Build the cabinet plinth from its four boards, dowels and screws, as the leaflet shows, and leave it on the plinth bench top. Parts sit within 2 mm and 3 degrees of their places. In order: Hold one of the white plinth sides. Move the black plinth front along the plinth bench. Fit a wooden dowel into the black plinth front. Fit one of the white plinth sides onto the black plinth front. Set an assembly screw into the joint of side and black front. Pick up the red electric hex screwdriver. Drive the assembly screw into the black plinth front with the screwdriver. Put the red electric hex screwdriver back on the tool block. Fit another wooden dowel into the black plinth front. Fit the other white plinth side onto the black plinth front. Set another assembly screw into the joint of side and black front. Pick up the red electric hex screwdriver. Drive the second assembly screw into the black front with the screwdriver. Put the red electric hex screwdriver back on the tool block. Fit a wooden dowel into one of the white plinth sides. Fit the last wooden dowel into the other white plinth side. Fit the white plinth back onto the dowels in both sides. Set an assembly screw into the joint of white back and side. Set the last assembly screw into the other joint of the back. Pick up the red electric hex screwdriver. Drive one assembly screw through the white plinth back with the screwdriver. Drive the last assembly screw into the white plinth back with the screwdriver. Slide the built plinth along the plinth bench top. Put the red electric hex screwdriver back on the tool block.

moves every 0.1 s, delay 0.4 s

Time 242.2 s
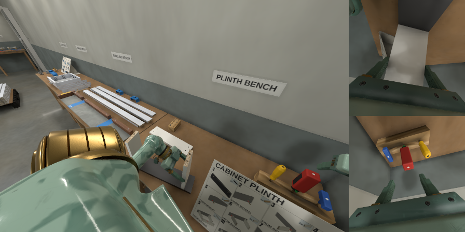C537 R636599300533585541421501562066e576590233 L515645325572561468541500591090e435615284 E552537

L502509499501500502500
L501504500500500501500
L501501500500500501520
L501500500
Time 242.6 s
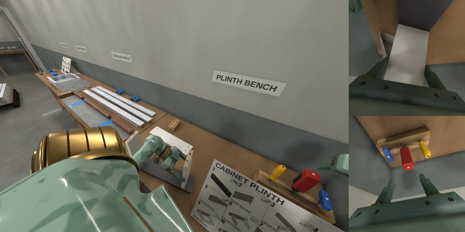C537 R636599300533585541421501562066e576590233 L515645325573560467541501591090e435615284 E552537

hold
hold
L498499500
L492498503e498498500
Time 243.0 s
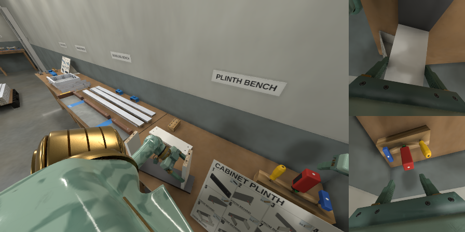C537 R636599299533585541421501562066e576590232 L515645325573560467541501591110e434615283 E552537

L485497507e493496501
L482496508e489495503
L481496508
L482496507
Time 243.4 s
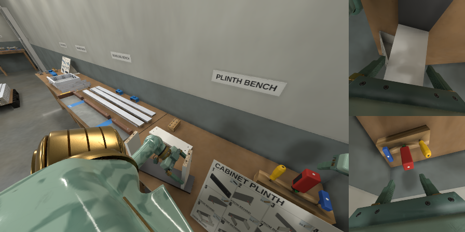C537 R636599299533585541421501562066e576590232 L514644325573560467541501591110e433615283 E552537

L483496507
L490497504
L497499501
hold
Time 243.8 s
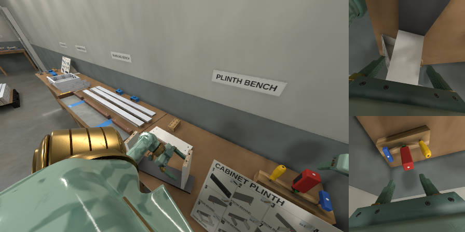C537 R636599299533585541421501562066e576590232 L505642329573561467541501591110e428612285 E552537

L500500500
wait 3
L500501500
hold
hold
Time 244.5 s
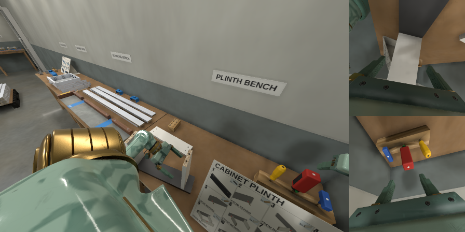C537 R636599299533585541421501562066e576590232 L503642330573560467541501591110e426611286 E552537

hold
L504499514499492504500
L509498530497484508496
L513498542496477511500e514504519
L515498548496473512481e519505521
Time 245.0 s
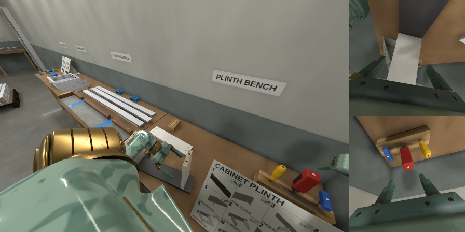C537 R636599299533585541421501562066e576590232 L503642330573560467541501591110e426611286 E552537

L515497551496472511500e521505523
L515496552497471510485e524504524
L514497553498470509500e527503523
L513497554499470508486e530502523
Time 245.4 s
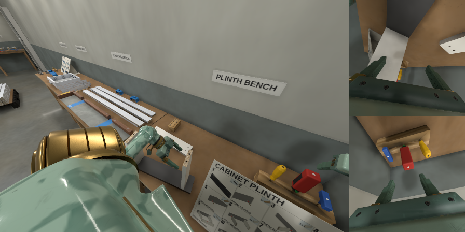C537 R636599299533585541421501562066e576590232 L507642344571569483515509599092e429612291 E552537

L512497555500470507500e533501522
L510497555501471505485e536500521
L506499555502472504500
L502501555503472503485
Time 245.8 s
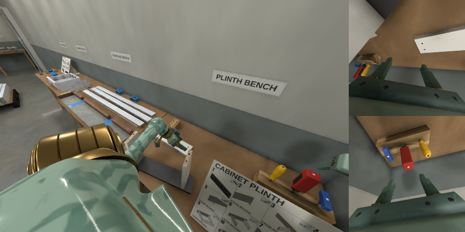C537 R636599299533585541421501562066e576590232 L514640370559579513465512593062e443614304 E552537

L494503555505473502500
L486506553506474502488
L478509549507475501500
L471512545508477500500
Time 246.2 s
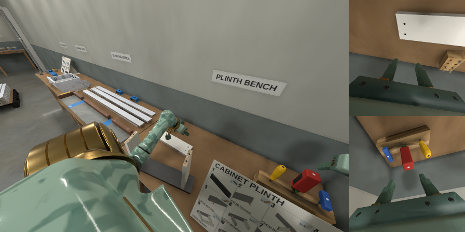C537 R636599299533585541421501562066e576590232 L517640394543582537429507570032e458612313 E552537

L465515541509478499500
L463515537509480498500
L466514531509484498500
L472511525508487498500
